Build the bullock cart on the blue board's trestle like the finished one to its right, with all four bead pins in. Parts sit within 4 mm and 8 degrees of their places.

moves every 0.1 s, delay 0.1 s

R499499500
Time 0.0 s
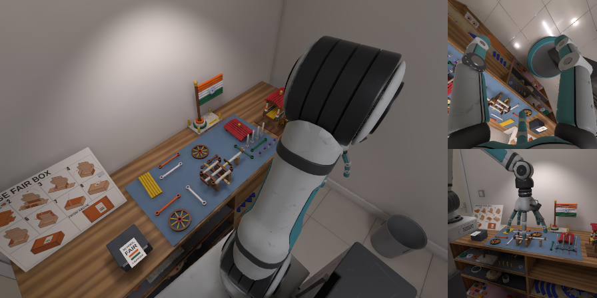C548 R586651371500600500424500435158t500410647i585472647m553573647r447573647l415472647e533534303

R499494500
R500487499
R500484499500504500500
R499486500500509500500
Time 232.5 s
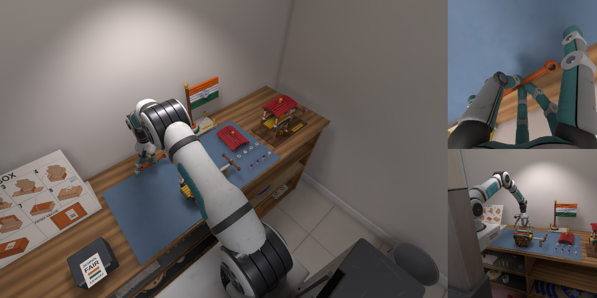C548 R414702413500600501433499574008t500487646i597468641m507509646r493509646l403468642e468583345

R538471482i497501502
R538470481i496501502
R538471481
R539471480499501499500
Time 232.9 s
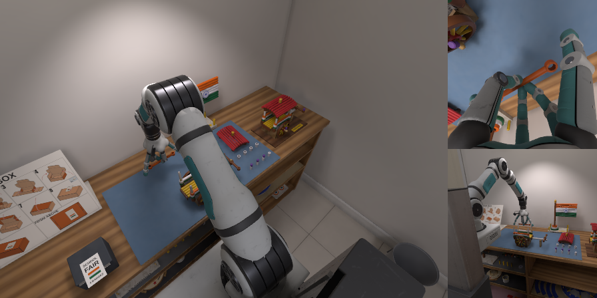C548 R430689405499600501433499574008t500487646i593470644m507509646r493509646l405469643e477564339

R539471480
R538471481i498501500m497494496
R538471481
R537471481499501500500
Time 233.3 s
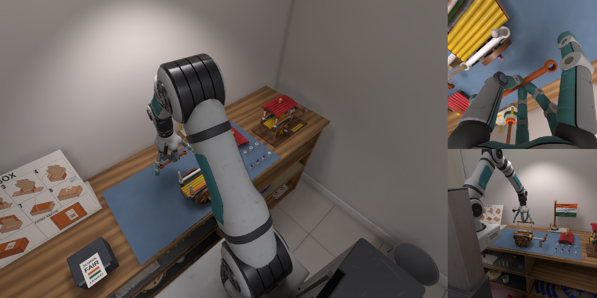C548 R446677397500600501434499575008t500487646i590471645m507509646r493509646l405469643e488550329

R535474482
R529480485
R522487489500500499500
R515499493
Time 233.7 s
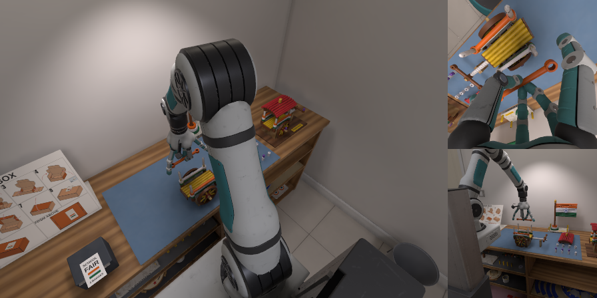C548 R461666390499600500435499576008t500487646i588472645m507509646r494509646l405469643e498540319

R510509495
R505513498
R502513499
R501509499
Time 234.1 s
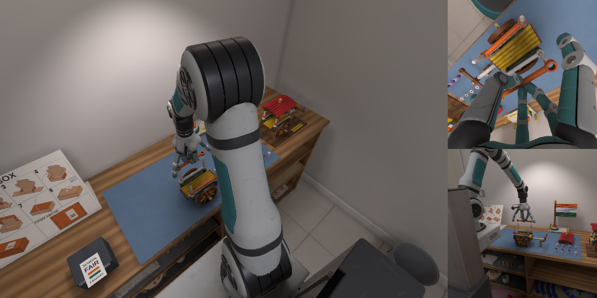C548 R466669388500600500435500576008t500487646i588472645m507509646r494509646l405469643e500540318

hold
hold
hold
hold
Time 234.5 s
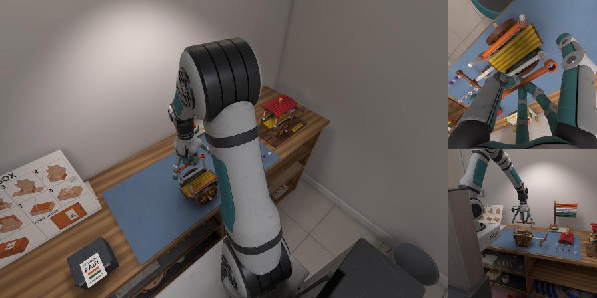C548 R466671387500600500435500576008t500487646i588472645m507509646r494509646l405469643e499540319

R501499500
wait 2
R501499500499501500500
R501500501499502500500t500508495m498494497
R501502501
R501503500500501500500
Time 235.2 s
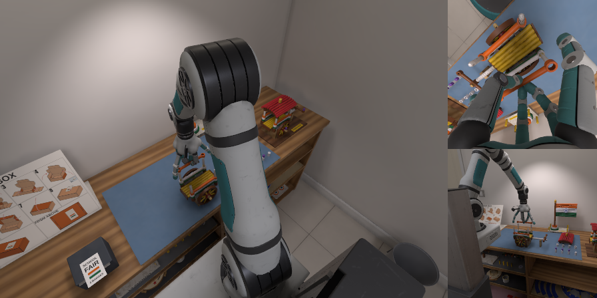C548 R466671388500600499436501577008t500487646i588472645m507509646r494509646l405469643e499541320

R501504499
R501505499
R501507499
R501509499
